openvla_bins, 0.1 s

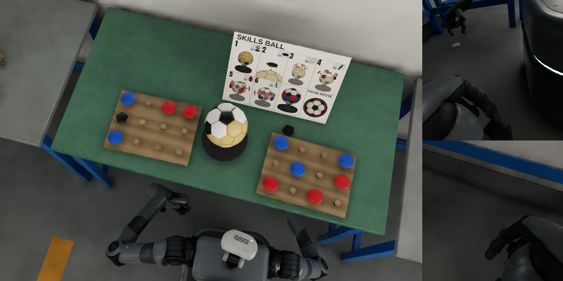R 346 222 2260, -41 26 87, 22 -90 37, 24, tips 17 18 124, 26 74 125, 6 44 75, -13 40 67. L -148 362 2184, 5 68 73, -96 24 -16, 11, tips 16 -27 123, 25 -65 125, 6 -45 63, -14 -42 56. Base. Camera 2334, 0 -33 -95

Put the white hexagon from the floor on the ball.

128 128 128 128 128 128 64 128 128 128 128 128 128 128 128 128 128 128 128 128 128 128 128 128 128 1 128 128 128 128 128 128 128 128 128 128 128 128 131 128 128
